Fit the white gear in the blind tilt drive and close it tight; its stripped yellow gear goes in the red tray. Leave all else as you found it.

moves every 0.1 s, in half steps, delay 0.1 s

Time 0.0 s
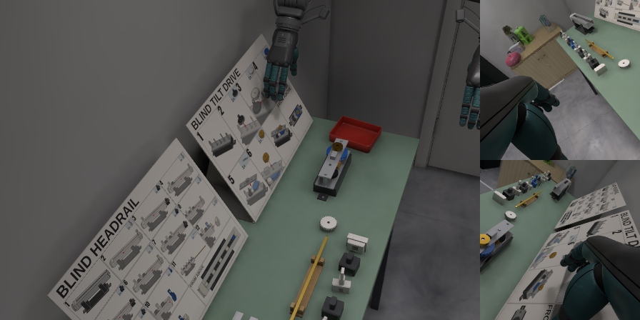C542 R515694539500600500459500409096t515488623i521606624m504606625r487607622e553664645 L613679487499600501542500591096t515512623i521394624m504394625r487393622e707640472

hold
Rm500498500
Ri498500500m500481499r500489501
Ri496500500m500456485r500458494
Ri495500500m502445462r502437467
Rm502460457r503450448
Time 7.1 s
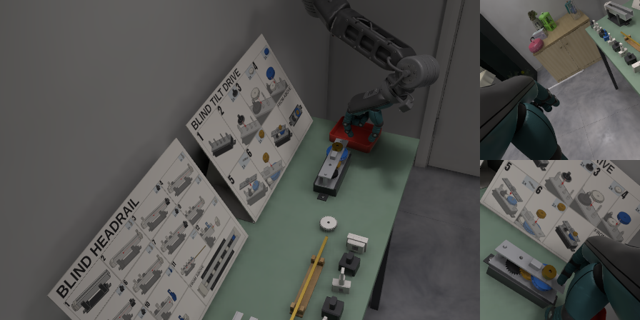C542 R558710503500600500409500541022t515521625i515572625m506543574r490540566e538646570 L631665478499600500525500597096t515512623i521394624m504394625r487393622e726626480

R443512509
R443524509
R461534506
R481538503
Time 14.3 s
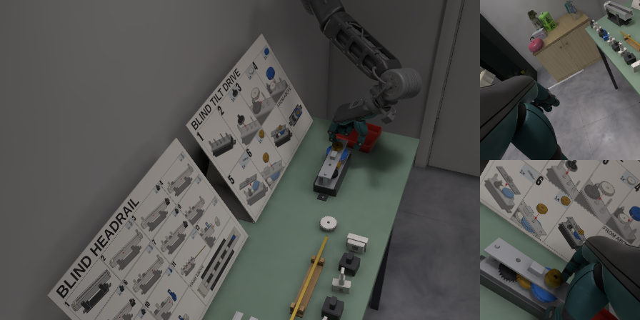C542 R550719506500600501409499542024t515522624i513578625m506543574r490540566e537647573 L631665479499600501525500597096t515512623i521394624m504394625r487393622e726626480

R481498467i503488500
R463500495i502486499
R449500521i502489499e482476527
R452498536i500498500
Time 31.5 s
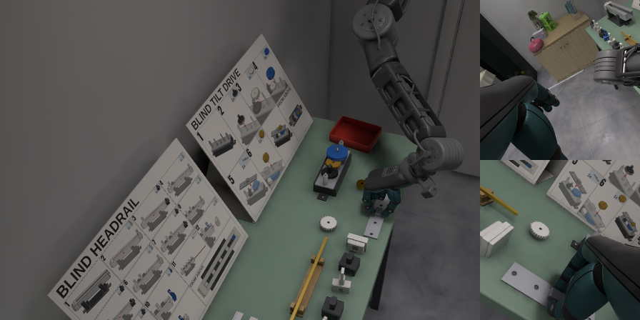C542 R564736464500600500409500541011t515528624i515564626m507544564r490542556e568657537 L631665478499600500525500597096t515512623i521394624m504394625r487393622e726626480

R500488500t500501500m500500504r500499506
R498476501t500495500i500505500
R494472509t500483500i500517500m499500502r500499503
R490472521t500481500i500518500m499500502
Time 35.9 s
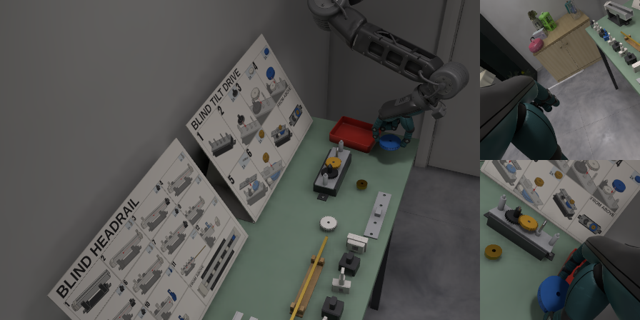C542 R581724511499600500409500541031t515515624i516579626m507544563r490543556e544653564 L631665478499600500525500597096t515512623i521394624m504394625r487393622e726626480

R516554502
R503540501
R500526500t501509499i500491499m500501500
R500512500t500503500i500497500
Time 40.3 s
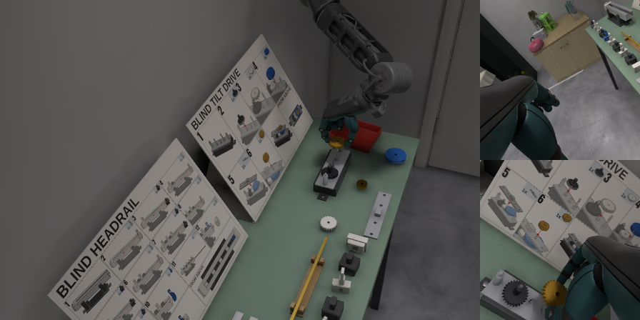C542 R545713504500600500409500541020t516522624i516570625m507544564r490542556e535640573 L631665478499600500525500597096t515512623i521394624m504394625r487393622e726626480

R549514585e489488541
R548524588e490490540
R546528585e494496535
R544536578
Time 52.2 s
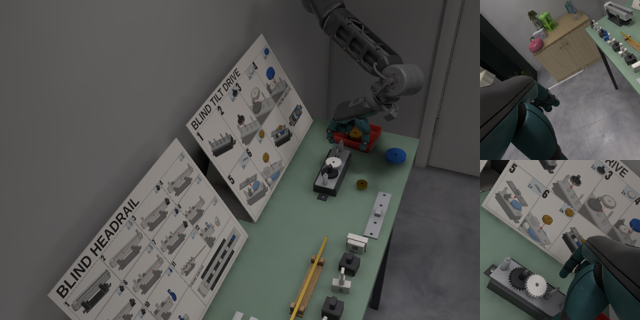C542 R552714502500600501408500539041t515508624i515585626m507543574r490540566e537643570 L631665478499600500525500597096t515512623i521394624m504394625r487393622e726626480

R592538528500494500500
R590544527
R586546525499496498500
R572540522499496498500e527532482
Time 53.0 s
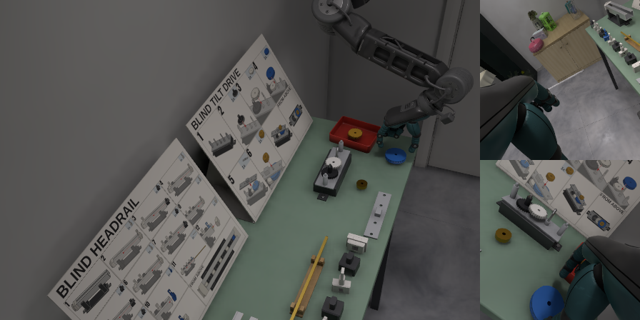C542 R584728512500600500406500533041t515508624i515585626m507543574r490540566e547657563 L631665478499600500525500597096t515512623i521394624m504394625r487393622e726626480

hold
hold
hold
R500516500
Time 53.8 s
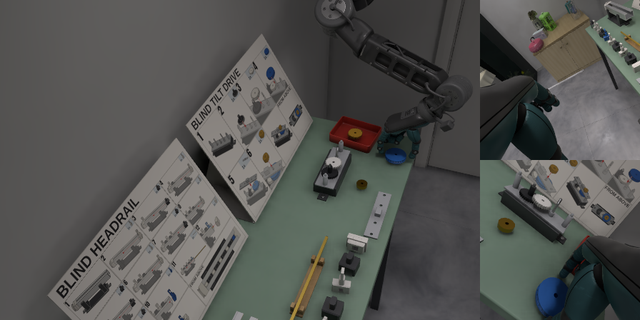C542 R585734512500600500406500533041t515508624i515585626m507543574r490540566e548659563 L631665478499600500525500597096t515512623i521394624m504394625r487393622e726626480

R500506500t500511500i500489500
Rt501500500i500499500
Rt501503499i501496499m500500499r500500499
Rt501508499i501492499m500500497r500500497
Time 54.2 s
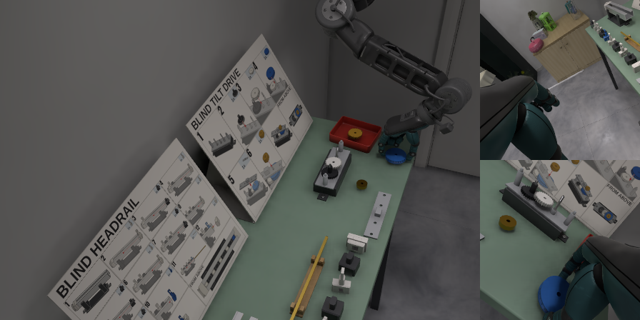C542 R585735512500600500406500533033t515514625i515580626m507543574r490540566e549660563 L631665478499600500525500597096t515512623i521394624m504394625r487393622e726626480

Rt500510499i501490499
Rt500513499i501488499m500500497r500500497
Rm500500497r500500497
R500498500m500500497
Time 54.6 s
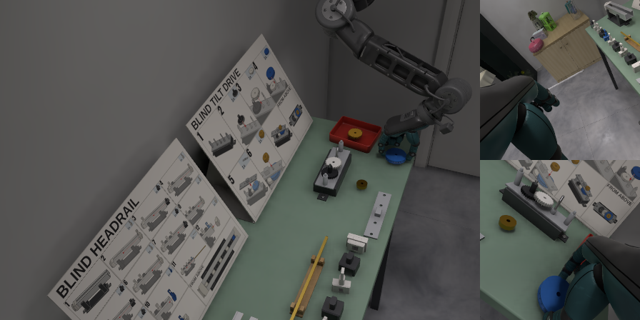C542 R585735512500600500406500533031t515515624i515578626m507543571r490540562e549660563 L631665478499600500525500597096t515512623i521394624m504394625r487393622e726626480

R498484501i501488498m500500497r500500497
R497464499
R486444497500506500500m500500497r500501497e481476500
R471432495500512500500e473464503
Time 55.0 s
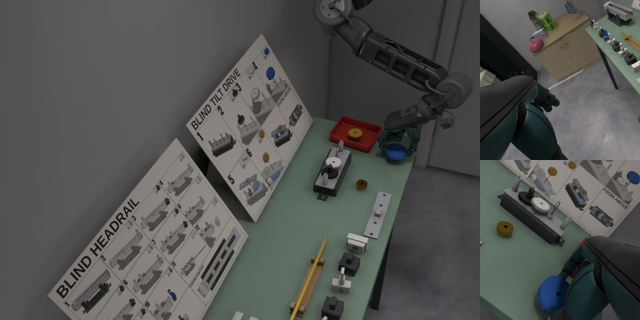C542 R584730512500600500406500533031t515515625i515578625m507543567r490540559e548659564 L631665478499600500525500597096t515512623i521394624m504394625r487393622e726626480

R441434491500518500500m500500497r500501498e467456512
R416444488500520500500e465454523
R402458486500522500500e467458526
R396468484500522500500m500501499r500501499
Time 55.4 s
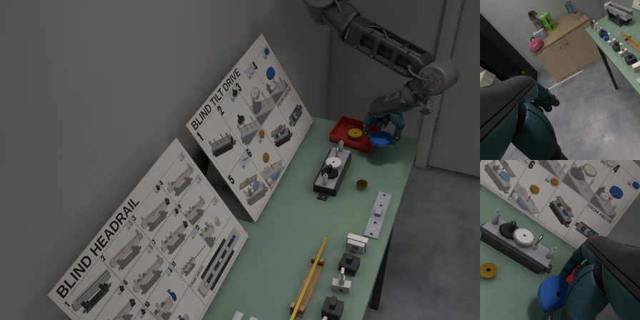C542 R570717510500600500411500546031t515515625i515578625m507543564r490542557e541650566 L631665478499600500525500597096t515512623i521394624m504394625r487393622e726626480

R398478483500522500500
R406486485500520500500
R429496490500514500500
R452504493500510500500
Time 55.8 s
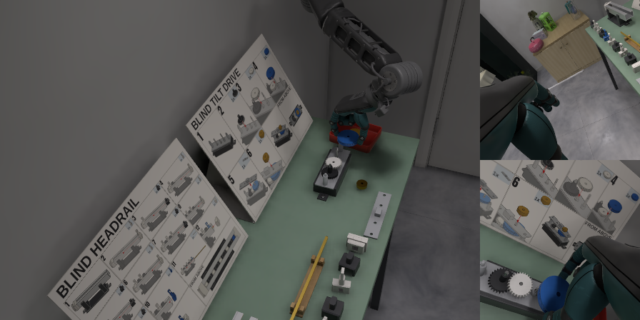C542 R549713506500600500419500559031t515515625i515578625m507544563r490542556e536644571 L631665478499600500525500597096t515512623i521394624m504394625r487393622e726626480

R476506497
R493504497
R500502500
hold
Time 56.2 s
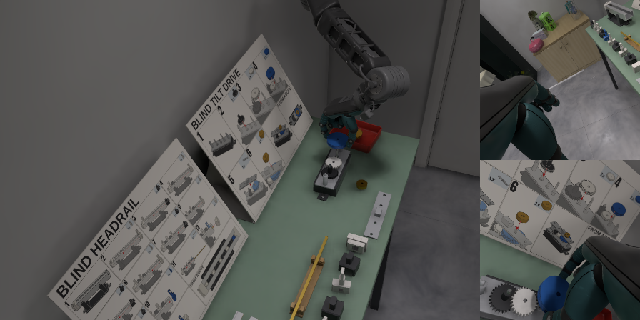C542 R544714506500600500421500562031t515515625i515578625m507544563r490542556e536643572 L631665478499600500525500597096t515512623i521394624m504394625r487393622e726626480

hold
R500502500
R500506500
R501510502500502500500
R501510502
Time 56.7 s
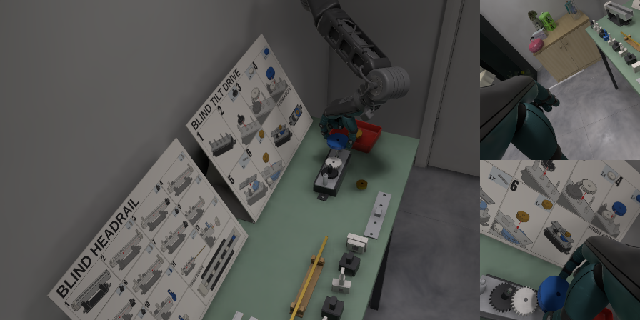C542 R545715506500600500421500562031t515515625i515578625m507544563r490542556e536643572 L631665478499600500525500597096t515512623i521394624m504394625r487393622e726626480

R500510500
R500510500
R500512500
R500512500
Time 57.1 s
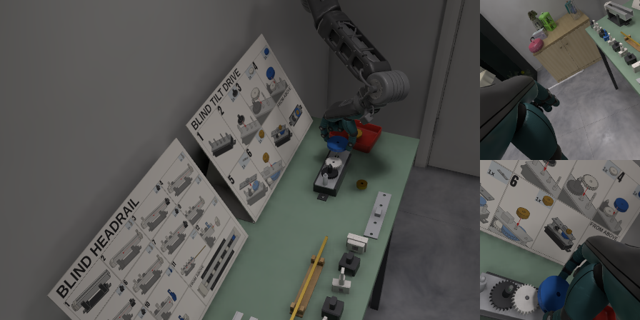C542 R545717506500600500422500562031t515515625i515578625m507544563r490542556e537644571 L631665478499600500525500597096t515512623i521394624m504394625r487393622e726626480

R500510500
R500510500
R500512500
R500512500
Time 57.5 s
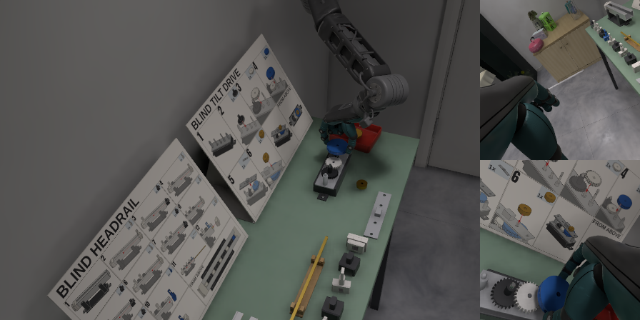C542 R545720506500600500422500562031t515515625i515578625m507544563r490542556e537645571 L631665478499600500525500597096t515512623i521394624m504394625r487393622e726626480

R500512500
R500512500
R500510500500492500500
R500504500500478500500
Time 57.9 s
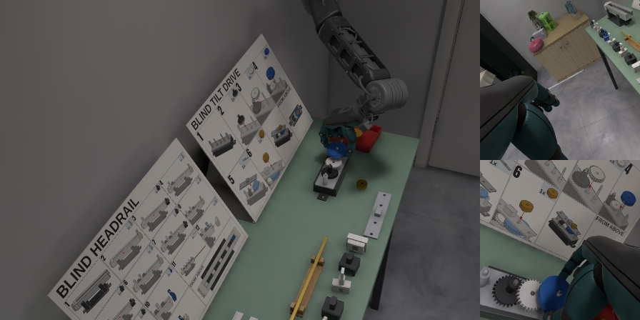C542 R545722506500600500421500562031t515515625i515578625m507544563r490542556e538646571 L631665478499600500525500597096t515512623i521394624m504394625r487393622e726626480

R500502500500470500500e491484511
R500502500498468501500
R499502498498468501500
R500502500500468500500
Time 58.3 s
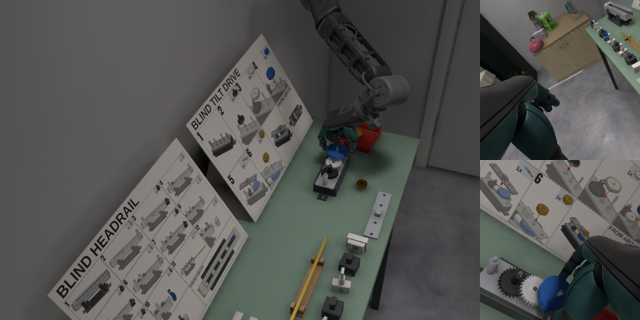C542 R545723506500600499410500543031t515515625i515578625m507544563r490542556e536644573 L631665478499600500525500597096t515512623i521394624m504394625r487393622e726626480

R500502500500468500500
R500500500500468500500
R500502500
R500504500500508500500
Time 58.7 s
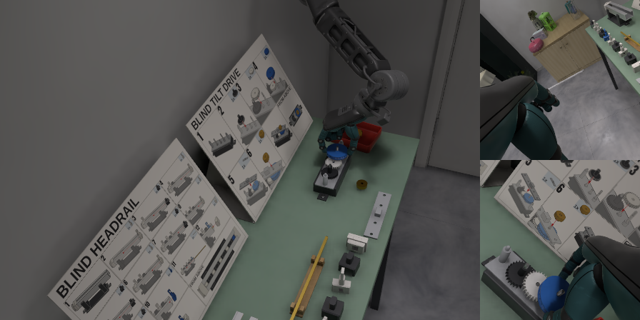C542 R545723506500600500402500521031t515515625i515578625m507544563r490542556e535642576 L631665478499600500525500597096t515512623i521394624m504394625r487393622e726626480

R502506499500526500500t500507499i500494499
R500506500500532500500t500501500i500501500
R500504500500526500500t500498500i500502500
R500502500500514500500t500496500i500504500
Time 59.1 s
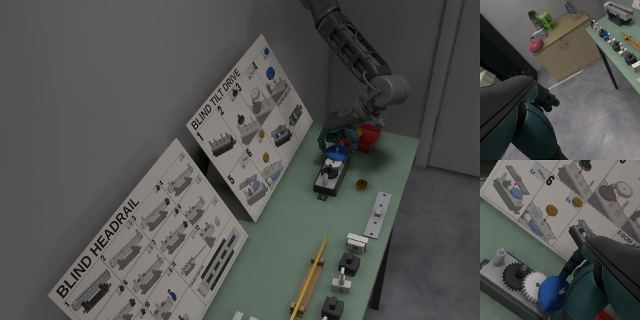C542 R545724506500600500408500538033t515514625i515580625m507544563r490542556e536644574 L631665478499600500525500597096t515512623i521394624m504394625r487393622e726626480

Rt500493500i500505500m500499503r500499502
Rt500495500m500500506r500499505
Ri500502500m500500506r500498507
R500492500m500500506r500498506
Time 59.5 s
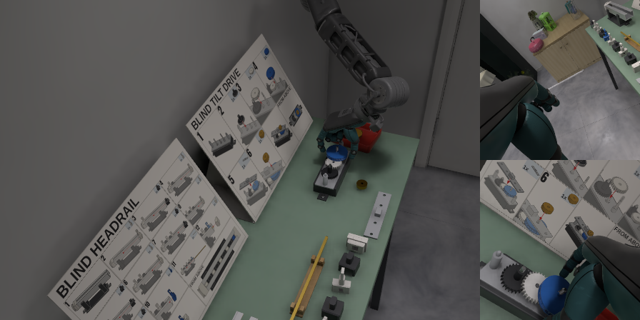C542 R545725506500600500409500542041t515509625i515585625m507544568r490541559e536645573 L631665478499600500525500597096t515512623i521394624m504394625r487393622e726626480

R501482497m500500505r500499505
R505472489t500501500
R511462476t500501500
R521466455t500511500i500488500m500500501e509498463
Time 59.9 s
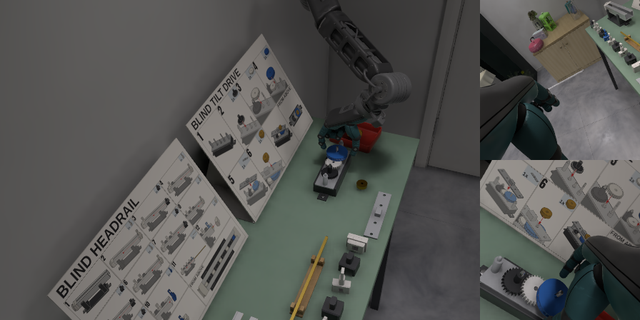C542 R545720504500600500409500541041t515508625i515585625m507544573r490540565e536644573 L631665478499600500525500597096t515512623i521394624m504394625r487393622e726626480

R531482434e523508440
R537498421t500510500i500488500
R540514416500498500500t500509500i500495500
R539524417t500508500i500495500
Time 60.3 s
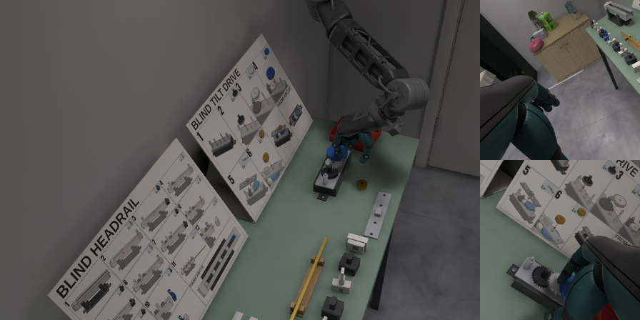C542 R552717490500600500409500541023t515519625i515572625m507544574r490540566e541646562 L631665478499600500525500597096t515512623i521394624m504394625r487393622e726626480

R538530420t500503500i500495500
R538534423i500499500
R535536426t501506499i501494499m500500499r500500499
R529530438t500501500i500499500m499500500r500500501
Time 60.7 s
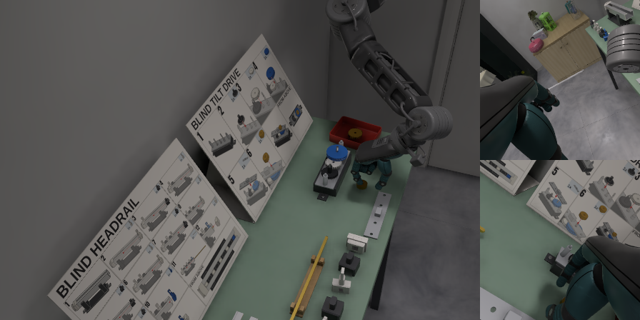C542 R560724472500600500409500541017t515524625i515568625m507544574r490540566e553651546 L631665478499600500525500597096t515512623i521394624m504394625r487393622e726626480

R522524454t500504499i500496499r500501500
R513516472t500499500i499501500m500500501r500500501
hold
hold
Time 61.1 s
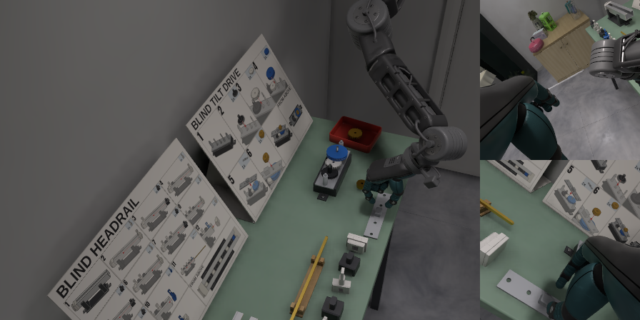C542 R564729464500600500409500541012t515528624i515566625m506544574r490540566e564654537 L631665478499600500525500597096t515512623i521394624m504394625r487393622e726626480

R500500500
hold
hold
R498518501
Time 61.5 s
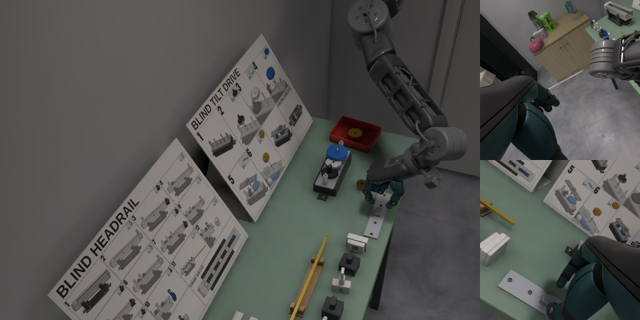C542 R564729463500600500409500541013t515527624i515566625m507544574r490540566e565654537 L631665478499600500525500597096t515512623i521394624m504394625r487393622e726626480

R497534502e511504495
R499534503e511506495
R500522500t500505500i500497500
R500514500
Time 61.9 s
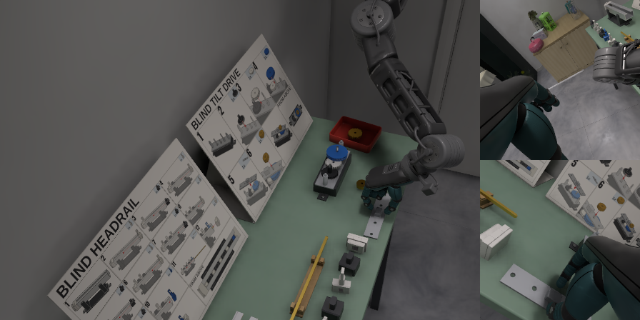C542 R564735464500600500409500541013t515527624i515566625m507544574r490540566e566654536 L631665478499600500525500597096t515512623i521394624m504394625r487393622e726626480

R500506500i500496500
Rt500504500i500496500
Rt500504500
Ri501496500
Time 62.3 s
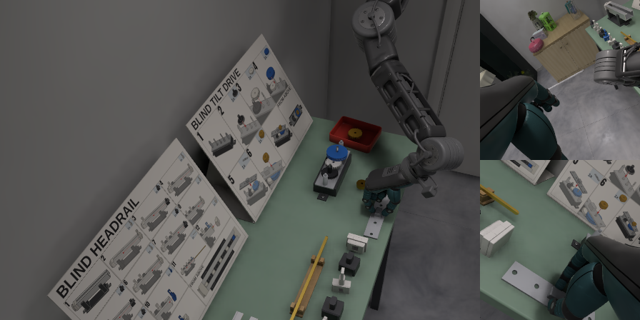C542 R564736464500600500409500541005t515533624i515562625m507544574r490540566e567655536 L631665478499600500525500597096t515512623i521394624m504394625r487393622e726626480

Rt500504500i501496500
Rt500502499i500498499
Rt500506498i500495498m500500498r500500498
Rt501508497i501493497m500500497r500500497
Rm500500497r500500497
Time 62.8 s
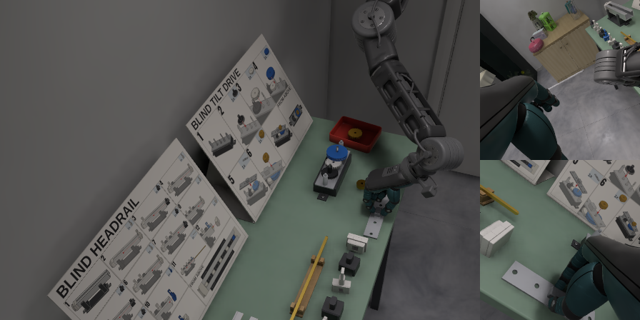C542 R564736464500600500409500541002t515535624i516560625m507544573r490540565e567655536 L631665478499600500525500597096t515512623i521394624m504394625r487393622e726626480

R500498500i501493498m500500497r500500497
R500484500m500500497r500500497
R498464504m500500497r500500497
R488442518
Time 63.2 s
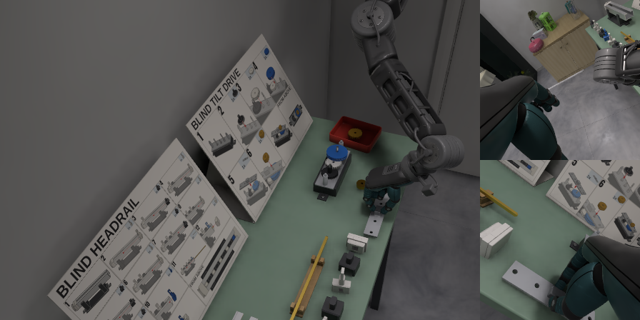C542 R564733464500600500409500541002t516535624i516560625m507544569r490540561e567655536 L631665478499600500525500597096t515512623i521394624m504394625r487393622e726626480

R475428535m500500497r500501497
R462430556
R454442571502502499500e426470566
R447458583m500500497r500501498e429470573
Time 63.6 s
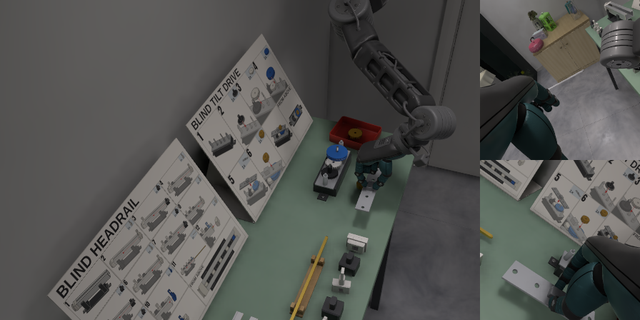C542 R558719473500600499409500541002t516535624i516560625m507544566r490541558e555651544 L631665478499600500525500597096t515512623i521394624m504394625r487393622e726626480

R445470587e436472581
R446484586e446474581
R450492581500502500500m500501498r500501499e456474575
R461500561
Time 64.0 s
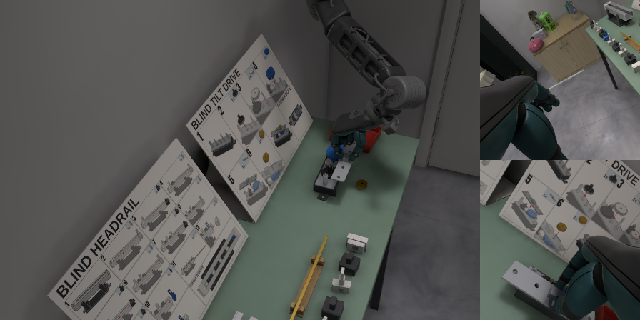C542 R547713491500600499409500541002t516535624i516560625m507544564r490542556e541644561 L631665478499600500525500597096t515512623i521394624m504394625r487393622e726626480

R474506541
R488508518
R496506505
hold
